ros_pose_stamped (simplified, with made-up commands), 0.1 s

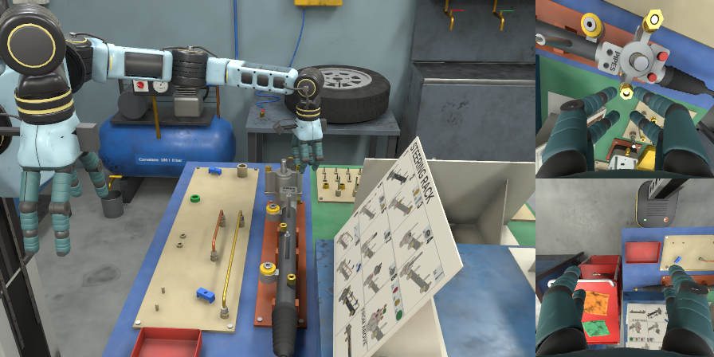R 308 -361 411, 0 0 -100, 0 100 0, 112, tips 19 -66 131, 19 66 131, -19 66 131, -19 -66 131. L 622 313 153, 0 0 -100, -32 95 0, 20, tips 19 18 130, 19 -18 131, -19 -15 130, -19 15 130. Base. Camera 594 -893 757, -5 88 -47, 100 6 0
right_pose: {position: {x: 0.3080, y: -0.3614, z: 0.4112}, orientation: {x: 0.000, y: -1.000, z: -0.001, w: 0.001}}
right_gripper: {position: 0.1117}
right_thumb: {thumb_x: 0.0186, thumb_y: -0.0658, thumb_z: 0.1312}
right_index: {index_x: 0.0186, index_y: 0.0657, index_z: 0.1312}
right_middle: {middle_x: -0.0186, middle_y: 0.0657, middle_z: 0.1312}
right_ring: {ring_x: -0.0186, ring_y: -0.0657, ring_z: 0.1312}
left_pose: {position: {x: 0.6217, y: 0.3128, z: 0.1525}, orientation: {x: -0.163, y: 0.987, z: 0.000, w: 0.002}}
left_gripper: {position: 0.0199}
left_thumb: {thumb_x: 0.0192, thumb_y: 0.0182, thumb_z: 0.1304}
left_index: {index_x: 0.0186, index_y: -0.0178, index_z: 0.1312}
left_middle: {middle_x: -0.0186, middle_y: -0.0146, middle_z: 0.1297}
left_ring: {ring_x: -0.0186, ring_y: 0.0150, ring_z: 0.1297}
base: {forward: 0.0000, left: 0.0000, turn_left: 0.000}

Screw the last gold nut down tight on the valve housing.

right_pose: {position: {x: 0.3085, y: -0.3617, z: 0.4110}, orientation: {x: 0.000, y: -1.000, z: -0.001, w: 0.001}}
left_pose: {position: {x: 0.6148, y: 0.3236, z: 0.1519}, orientation: {x: -0.475, y: 0.880, z: 0.001, w: 0.001}}
left_gripper: {position: 0.0204}
left_thumb: {thumb_x: 0.0182, thumb_y: 0.0182, thumb_z: 0.1314}
left_index: {index_x: 0.0186, index_y: -0.0181, index_z: 0.1311}
left_middle: {middle_x: -0.0186, middle_y: -0.0183, middle_z: 0.1310}
left_ring: {ring_x: -0.0186, ring_y: 0.0181, ring_z: 0.1310}
